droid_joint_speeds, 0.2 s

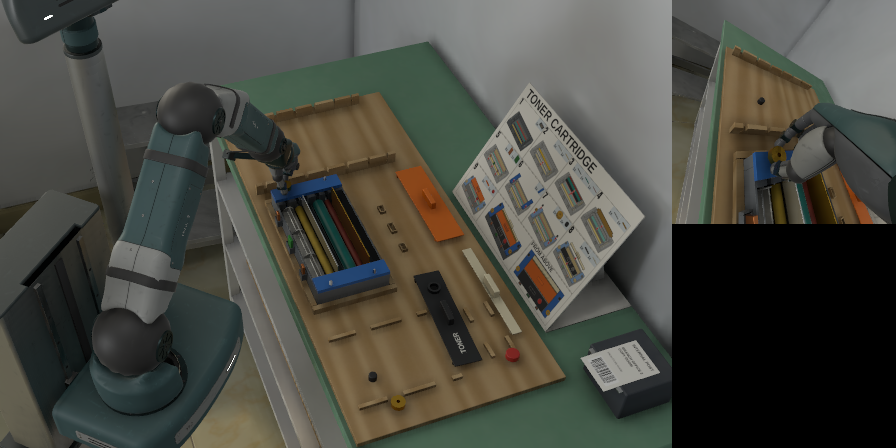R joints -94 43 98 2 0, -1 621 81, 0 0 -100, -7 100 0, 9, tips 9 29 124, 20 62 126, 6 45 69. Torso joints 674. Base. Camera 675 -641 1386, -29 65 -71, 92 40 0

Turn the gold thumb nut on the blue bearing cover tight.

[0.00, 0.00, 0.00, 0.00, 0.00, 1.00, 0.004, 0.000, -0.006, 0.000, 0.000, 0.000, 0.000, 0.000, 0.000, 0.000, 0.000, 0.000, 0.00]
